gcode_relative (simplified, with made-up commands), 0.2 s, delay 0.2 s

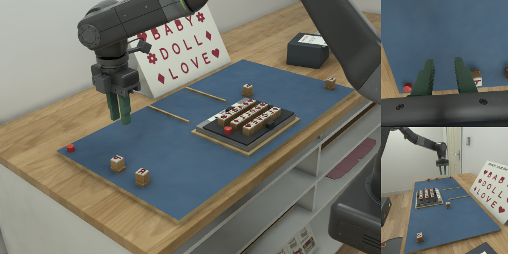R 644 222 96, -1 -1 -100, -100 5 1, 28. Camera -111 864 604, 57 -67 -48, -77 -63 -4

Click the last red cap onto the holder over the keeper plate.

G91 G1 X32.5 Y29.5 Z-4.5
